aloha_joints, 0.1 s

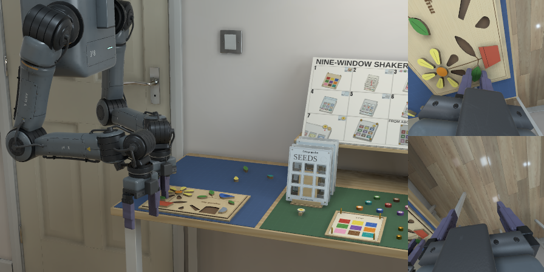R joints -22 -4 8 122 -3 -100 13, 300 -280 64, 0 0 -100, -34 -94 0, 94. L joints -9 4 -39 105 -26 -96 27, 265 1 23, 0 0 -100, -61 -79 0, 22. Torso joints 547. Base. Camera 835 -1777 720, -23 94 -26, 97 23 0
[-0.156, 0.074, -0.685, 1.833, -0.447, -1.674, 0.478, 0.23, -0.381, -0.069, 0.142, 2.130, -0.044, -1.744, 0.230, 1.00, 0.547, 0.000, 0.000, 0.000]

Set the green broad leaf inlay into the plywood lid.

[-0.160, 0.072, -0.683, 1.843, -0.447, -1.683, 0.475, 0.00, -0.381, -0.069, 0.142, 2.131, -0.044, -1.745, 0.230, 1.00, 0.546, 0.000, 0.000, 0.000]
